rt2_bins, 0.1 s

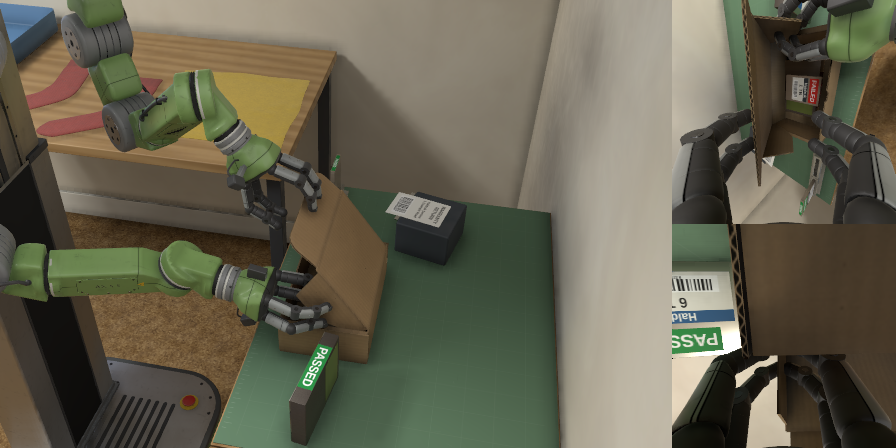R 546 -109 105, 99 -1 -17, 2 100 2, 0, tips 19 -10 146, 18 2 145, -18 5 145, -18 -8 146. L 469 17 211, 61 1 -79, -79 0 -61, 63, tips 18 38 147, 18 -41 146, -18 -41 146, -18 38 147. Base. Camera 734 -949 978, -15 77 -63, 98 20 1

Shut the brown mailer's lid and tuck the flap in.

0 128 128 128 128 128 128 255 128 128 128 128 128 128 128 128 128 128 128 128 127 128 123 129 127 127 154 128 128 128 128 128 128 128 128 128 128 128 128 128 128 128
